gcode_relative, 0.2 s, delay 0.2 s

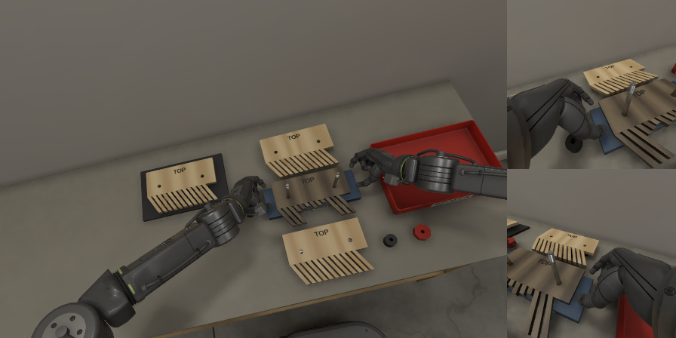R 554 -119 56, -3 54 -84, 100 1 -3, 27, tips 13 12 104, 12 67 105, 5 37 62, -9 34 55, -18 33 50. L 549 113 55, 0 -54 -84, -100 -4 3, 27, tips 13 -12 104, 13 -67 105, 5 -37 62, -9 -34 55, -18 -33 50. Base. Camera 253 107 814, 44 3 -90, -17 -98 -11

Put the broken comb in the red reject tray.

T1 G91 G1 X0.2 Y0.9 Z-6.0 A0.0 B0.0 C0.0 S27.6
T2 G91 G1 X-0.1 Y-0.8 Z-6.7 A0.0 B0.0 C0.0 S27.7
